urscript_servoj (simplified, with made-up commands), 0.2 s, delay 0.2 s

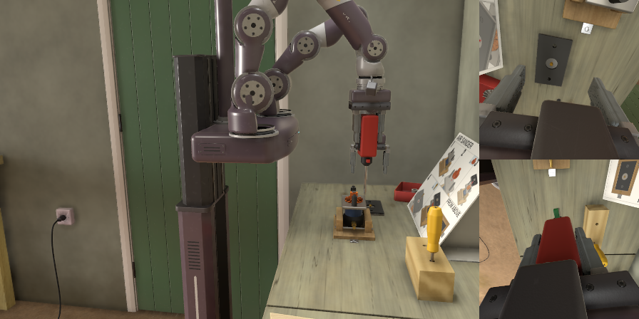R joints -11 2 22 118 1 38 -89, 350 -130 322, -1 1 -100, 99 17 -1, 46. L joints 3 40 11 121 2 8 -94, 375 206 154, -1 -1 -100, -100 -2 1, 94. Torso joints 825. Base. Camera 289 -1278 518, -23 95 -22, 97 23 -3
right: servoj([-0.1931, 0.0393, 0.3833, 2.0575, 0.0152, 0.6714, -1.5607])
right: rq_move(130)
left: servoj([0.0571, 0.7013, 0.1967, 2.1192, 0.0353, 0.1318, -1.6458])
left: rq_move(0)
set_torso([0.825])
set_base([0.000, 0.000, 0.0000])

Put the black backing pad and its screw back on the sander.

right: servoj([-0.1938, 0.0378, 0.3820, 2.0576, 0.0134, 0.6746, -1.5587])
right: rq_move(157)
left: servoj([0.1689, 0.9406, 0.2562, 1.9134, -0.0915, 0.0347, -1.6299])
set_base([0.000, 0.000, 0.0001])
